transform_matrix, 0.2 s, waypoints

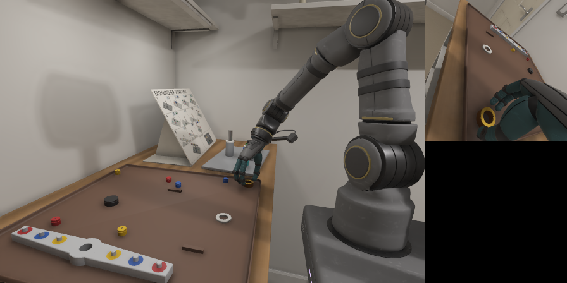R 327 -126 25, 0 0 -100, 63 78 0, 38, tips 13 14 105, 20 64 105, 5 64 105. Base. Camera 260 514 283, 26 -94 -23, -96 -27 3
matrix: -0.775 0.632 0.004 0.327 0.632 0.775 0.000 -0.126 -0.003 0.002 -1.000 0.025; gripper: 0.038; thumb: 0.013 0.014 0.105; index: 0.020 0.064 0.105; middle: 0.005 0.064 0.105
base: 0.000 0.000 0.000

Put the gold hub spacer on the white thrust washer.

matrix: -0.775 0.632 0.004 0.327 0.632 0.775 -0.001 -0.126 -0.003 0.002 -1.000 0.019; gripper: 0.029; thumb: 0.013 0.018 0.105; index: 0.020 0.059 0.105; middle: 0.005 0.059 0.105
